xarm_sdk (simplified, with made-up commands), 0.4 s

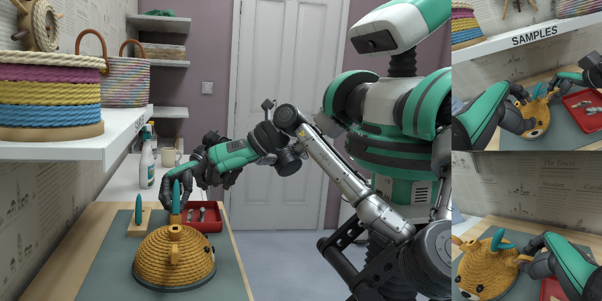R 574 -33 116, 2 58 -82, 100 0 2, 6, tips 15 35 125, 23 57 126, 6 57 125, -10 43 56, -22 42 51. L 484 73 216, 14 -41 -90, -99 -7 -13, 33, tips 15 -23 125, 24 -71 126, 6 -71 126, -10 -40 66, -21 -39 59. Base. Camera 560 782 443, -13 -97 -21, -99 12 5
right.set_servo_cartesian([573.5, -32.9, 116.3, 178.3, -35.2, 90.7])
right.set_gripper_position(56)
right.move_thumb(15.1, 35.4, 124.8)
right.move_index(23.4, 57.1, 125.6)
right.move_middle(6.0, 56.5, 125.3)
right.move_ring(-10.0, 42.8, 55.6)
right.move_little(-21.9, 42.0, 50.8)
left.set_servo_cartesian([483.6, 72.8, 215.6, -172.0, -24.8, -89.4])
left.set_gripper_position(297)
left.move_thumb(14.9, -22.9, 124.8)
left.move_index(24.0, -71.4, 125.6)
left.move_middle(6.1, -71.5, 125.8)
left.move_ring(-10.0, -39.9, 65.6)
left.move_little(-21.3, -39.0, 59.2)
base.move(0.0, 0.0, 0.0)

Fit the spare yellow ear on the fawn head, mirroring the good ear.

right.set_servo_cartesian([573.6, -25.1, 110.1, 178.4, -35.2, 90.7])
right.set_gripper_position(0)
right.move_thumb(14.0, 47.4, 120.8)
right.move_index(22.5, 52.2, 124.1)
right.move_middle(5.6, 48.9, 121.7)
right.move_ring(-10.1, 43.1, 55.2)
right.move_little(-21.6, 42.0, 50.8)
left.set_servo_cartesian([483.7, 72.7, 215.6, -172.0, -24.8, -89.4])
left.set_gripper_position(295)
left.move_thumb(15.0, -22.7, 124.8)
left.move_middle(6.1, -71.5, 125.7)
left.move_ring(-10.0, -40.0, 65.7)
left.move_little(-21.0, -39.0, 59.2)
